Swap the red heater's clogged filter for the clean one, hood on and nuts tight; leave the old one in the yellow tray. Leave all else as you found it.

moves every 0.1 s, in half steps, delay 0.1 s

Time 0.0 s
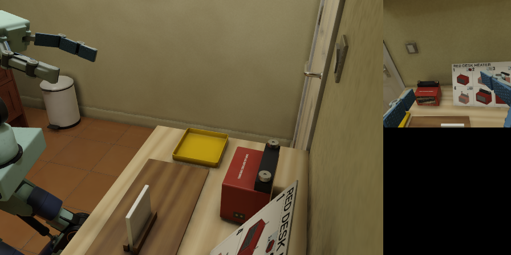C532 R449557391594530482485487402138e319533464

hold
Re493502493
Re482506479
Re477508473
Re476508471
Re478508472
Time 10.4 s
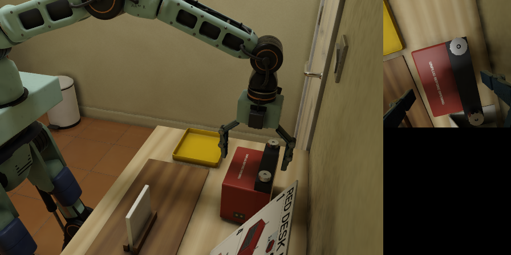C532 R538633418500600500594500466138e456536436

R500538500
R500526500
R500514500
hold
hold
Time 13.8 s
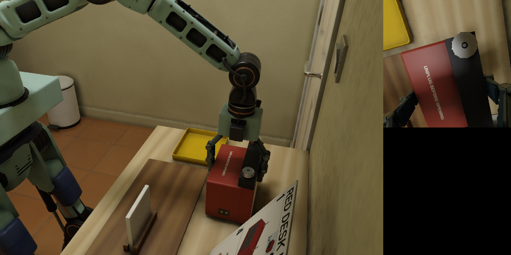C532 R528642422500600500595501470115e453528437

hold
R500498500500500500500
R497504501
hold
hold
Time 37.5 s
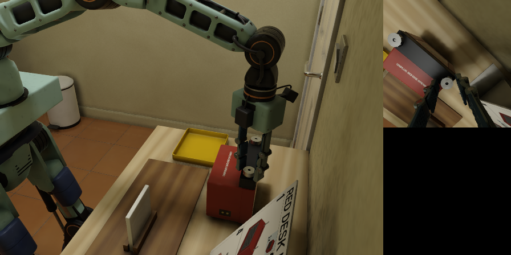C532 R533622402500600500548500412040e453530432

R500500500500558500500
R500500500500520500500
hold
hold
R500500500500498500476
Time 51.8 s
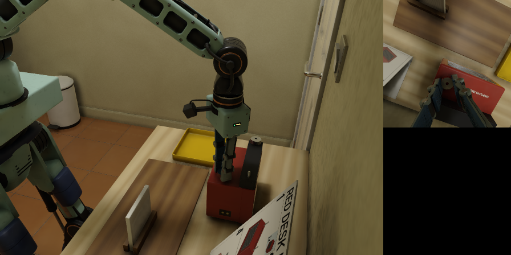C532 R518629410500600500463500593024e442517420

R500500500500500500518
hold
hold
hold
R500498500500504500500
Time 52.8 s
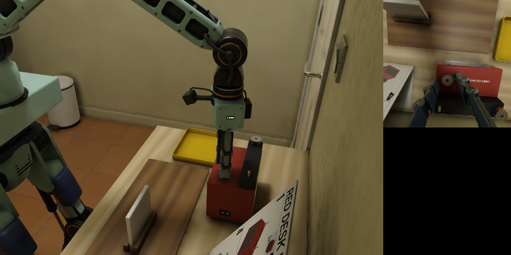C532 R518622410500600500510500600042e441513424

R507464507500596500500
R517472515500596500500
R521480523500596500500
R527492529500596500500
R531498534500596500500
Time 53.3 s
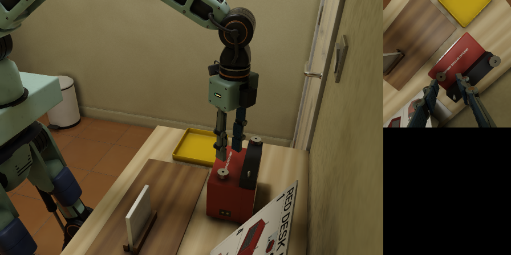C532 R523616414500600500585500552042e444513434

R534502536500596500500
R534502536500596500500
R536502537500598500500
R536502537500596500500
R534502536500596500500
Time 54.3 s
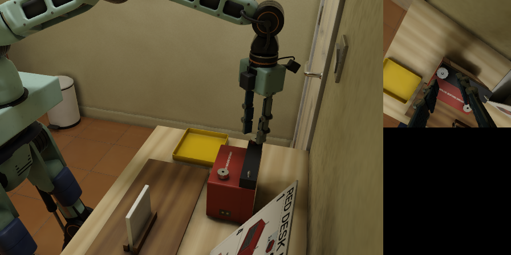C532 R540616432499600500545501411042e455530449

R514500516501540498500
R511500512501528498500
R506500506500514500500
R502500501500504500500
hold
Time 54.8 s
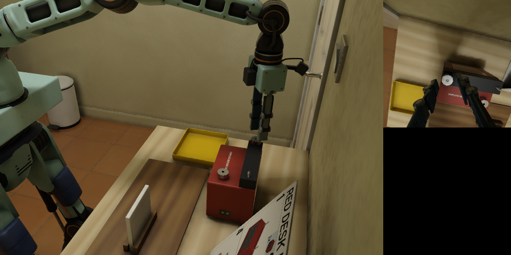C532 R543617435500600500519500402042e457536450

R500500500
R500504500
R498516499
R497528501
R496530502
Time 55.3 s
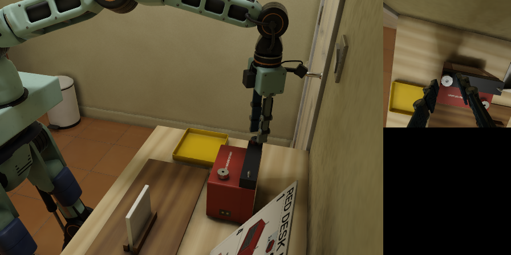C532 R543619435500600500519500402042e457536450

R497524501
R498512499
hold
R500500500
hold
R500500500500500500474
hold
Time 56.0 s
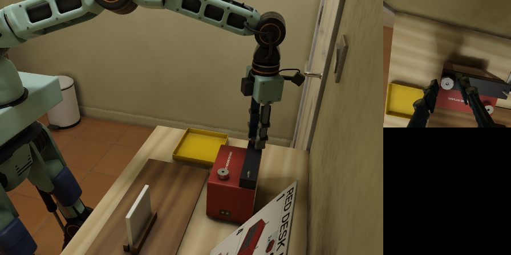C532 R542623435500600500519500402042e457536451

hold
hold
hold
hold
R500500500500494500500
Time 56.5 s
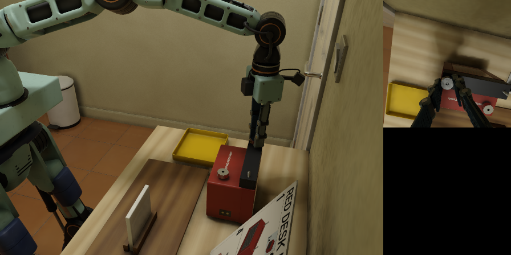C532 R542623435500600500519500402025e457536451

R500500500500468500500
R500500500500436500500
R500500500500410500500
R500500500500396500500
R501500498500392500500
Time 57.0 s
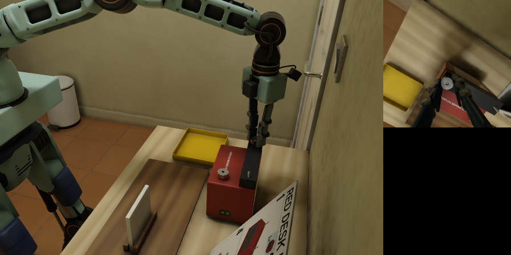C532 R542623435500600500558500419024e457536449

R501500498500392500500
R501500498500390500500
R501500498500390500500
R501500498500390500500
R501500498500392500500
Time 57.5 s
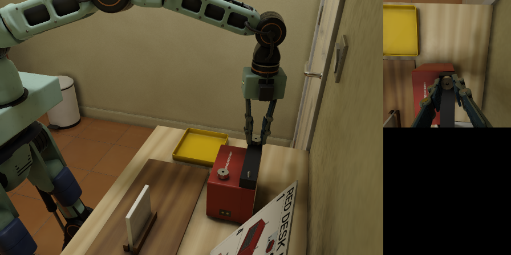C532 R542623435500600500598500519024e457535445

R501500498500392500500
R503500499500390500500
R504500498500392500500
R504500498500392500500
R503500499500392500500
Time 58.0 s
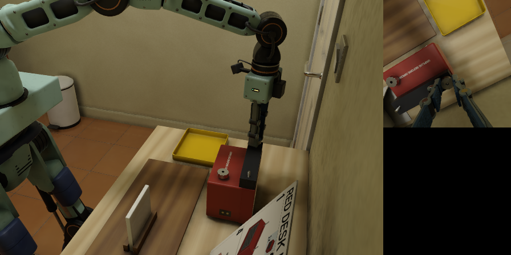C532 R542623435499600500533500594024e457535441

R503500499500392500500
R503500499501390498500
R503500499501390498500
R503500499500392500500
R503500499500392500500
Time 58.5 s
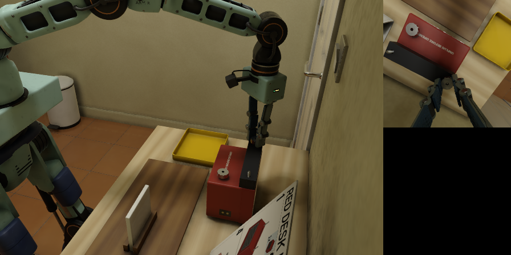C532 R542623435500600500444500583024e456535438

R503500499500390500500
R502500501500390500500
R502500501500392500500
R502500501500392500500
R502500501500392500500
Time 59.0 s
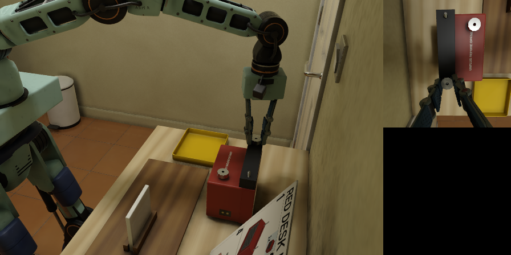C532 R542623435500600500401500483024e456536434

R502500501500400500500
R502500501500436500500
hold
hold
R502500501500500500500
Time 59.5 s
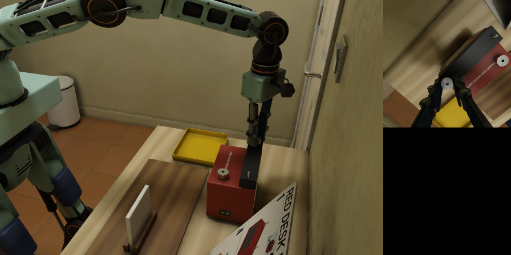C532 R542623435500600500428500431024e456536432

hold
R502500501500504500516
R502500501500516500500
R499502502500534500500
R499500502500568500500
R499500502500596500500
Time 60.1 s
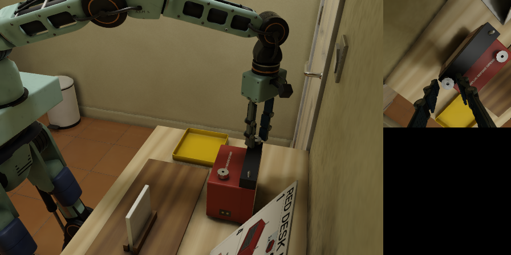C532 R542623435500600500420500441040e456536433

R500500500502606501500
R498500499502608501500
R498500499500610500500
R500500500500610500500
R502500501500608500500
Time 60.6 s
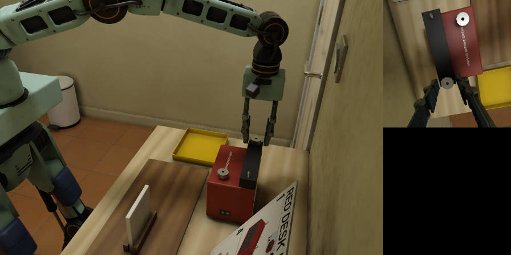C532 R542623435500600500410500543040e456535437

R500500500500608500500
R500500500500610500500
R499498502500608500500
R499500502500608500500
R500500500500608500500
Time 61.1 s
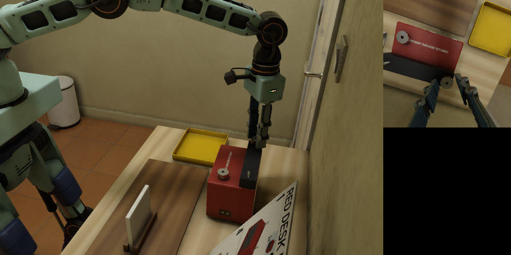C532 R542623435500600500491500600040e456534441

R500500500500610500500
R500500500500608500500
R500500500500608500500
R500500500500610500500
R500500500501608498500
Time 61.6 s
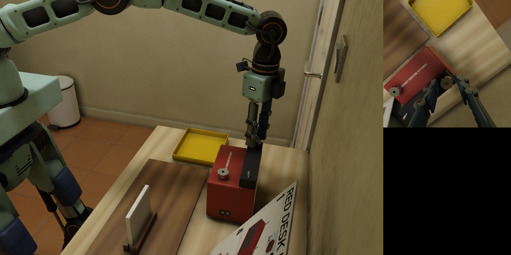C532 R542623435500600500575500566040e457535444

R500500500501608498500
R500500500500606500500
R500502500500608500500
R500500500500608500500
R500498500500610500500
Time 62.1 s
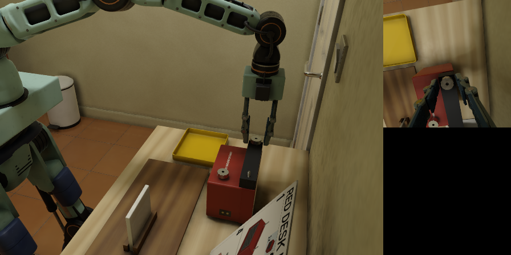C532 R542623435500600500591500460040e457535448

R502500501500608500500
R500502500500602500500
R500500500500564500500
R499500502
hold
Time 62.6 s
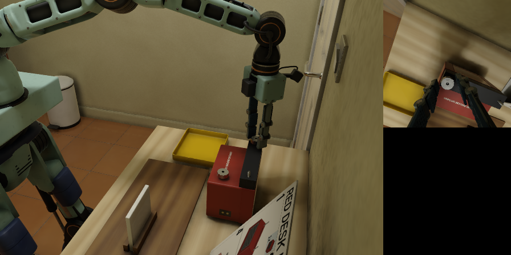C532 R542623435500600500536500407040e457536451

hold
R499500497500500500476
R499500497500494500500
R499500497500466500500
R500500500500434500500
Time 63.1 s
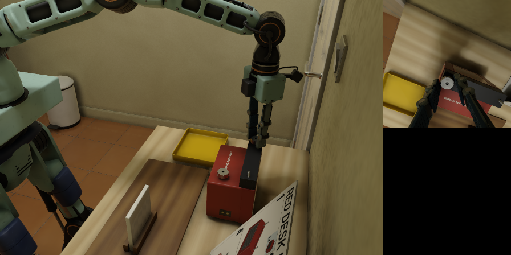C532 R542623435500600500540500408028e457536451

R500500500500412500500
R500500500500398500500
R500500500500392500500
R500500500500390500500
R500500500500392500500
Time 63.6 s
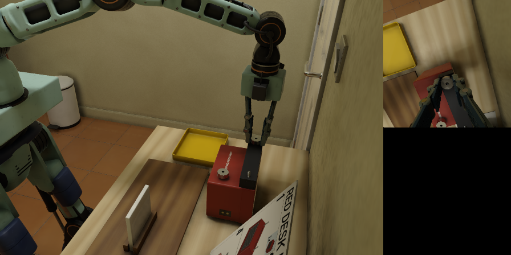C532 R542623435500600500599500485026e457535447

R501500498500392500500
R501500498500392500500
R501500498500390500500
R501500498500390500500
R500500500500392500500
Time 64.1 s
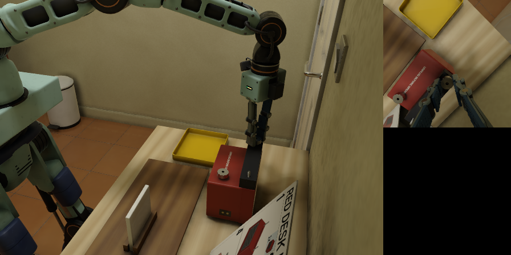C532 R542623435500600500563500577026e456534443

R501500498500392500500
R501500498500392500500
R503500499500390500500
R502500501498390499500
R502500501498390499500
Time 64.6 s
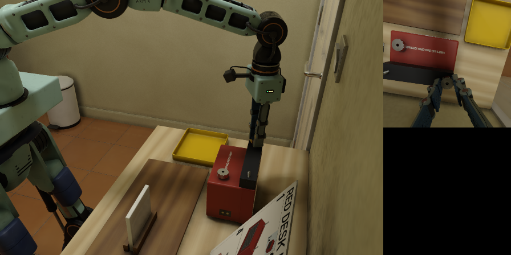C532 R542623435500600500475500597026e456535440

R502500501500392500500
R502500501500392500500
R502500501500392500500
R500500500500392500500
R500500500500390500500
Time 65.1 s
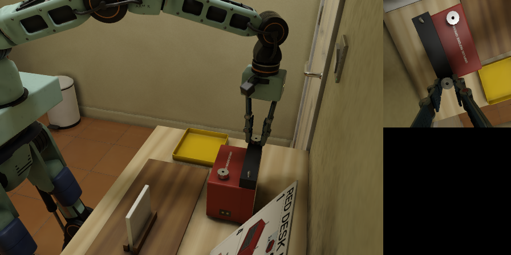C532 R542623435500600500402500518026e456535436

R500500500500390500500
R500500500500390500500
R500500500500392500500
R500500500500398500500
R500500500500436500500
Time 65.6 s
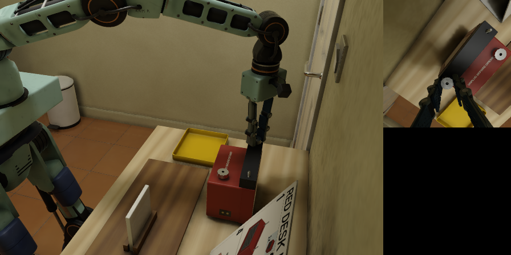C532 R542622435500600500433500426026e456536432

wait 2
R500500500500500500500
hold
R500500500500502500514
R502500501500516500500
R502500501500534500500
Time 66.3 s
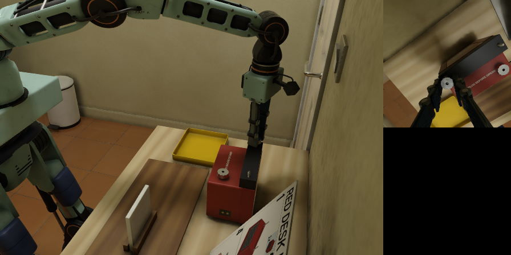C532 R542622435500600500439500421031e456537432

R502500501500564500500
R500500500500590500500
R500500500500602500500
R500500500500604500500
R500500500500604500500
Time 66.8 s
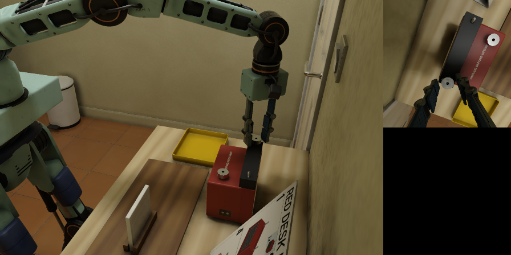C532 R542623435500600500404500474040e456536434

R500500500500604500500
R500500500500604500500
R499500502500604500500
R499500502500602500500
R500500500500602500500
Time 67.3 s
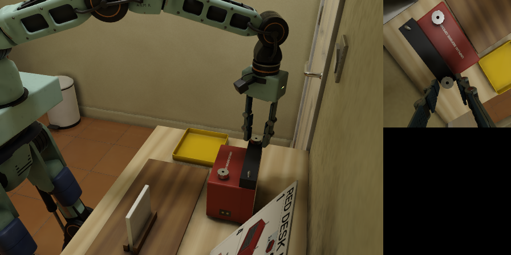C532 R542623435500600500425500566040e456535438

R500500500500602500500
R500500500500604500500
R500498500501604498500
R500498500501604498500
R500500500500604500500
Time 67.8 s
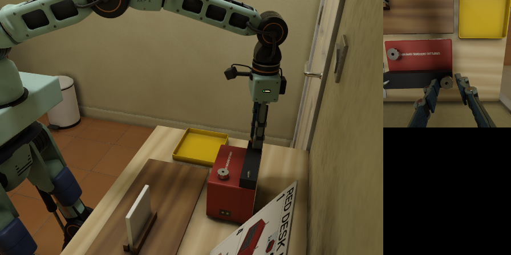C532 R542622435500600500524500597040e456534442

R500502500500604500500
R500502500500602500500
R500500500500602500500
R499500502500602500500
R500500500500602500500
